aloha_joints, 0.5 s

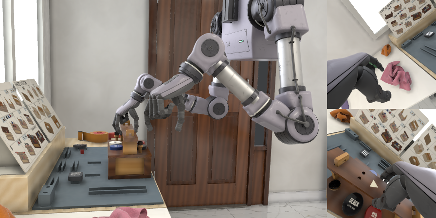R joints -1 2 115 1 -85 -1, 439 -278 175, -13 -1 -99, 99 2 -13, 48, tips 15 13 124, 23 76 125, 5 76 125, -12 43 56, -28 40 51. L joints -8 15 142 11 -96 12, 380 300 294, 0 0 -100, -100 0 0, 38, tips 15 -10 124, 24 -82 125, 5 -44 74, -11 -40 66, -27 -38 59. Torso joints 584. Base. Camera 522 1129 438, -16 -98 -12, -99 16 2
[-0.140, 0.267, 2.487, 0.188, -1.677, 0.210, 0.39, 0.015, -0.010, 0.124, 0.024, -0.082, 0.125, 0.005, -0.044, 0.074, -0.011, -0.040, 0.066, -0.027, -0.038, 0.059, -0.010, 0.029, 2.005, 0.026, -1.481, -0.011, 0.50, 0.015, 0.013, 0.124, 0.023, 0.076, 0.125, 0.005, 0.076, 0.125, -0.012, 0.043, 0.056, -0.028, 0.040, 0.051, 0.584, 0.000, 0.000, 0.000]

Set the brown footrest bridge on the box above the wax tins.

[-0.140, 0.268, 2.487, 0.189, -1.678, 0.210, 0.40, 0.014, -0.010, 0.124, 0.024, -0.082, 0.125, 0.005, -0.044, 0.074, -0.012, -0.040, 0.065, -0.027, -0.038, 0.059, -0.009, 0.030, 2.005, 0.027, -1.483, -0.011, 0.56, 0.016, 0.009, 0.124, 0.023, 0.080, 0.125, 0.005, 0.079, 0.125, -0.012, 0.043, 0.056, -0.028, 0.040, 0.051, 0.584, 0.000, 0.000, 0.000]
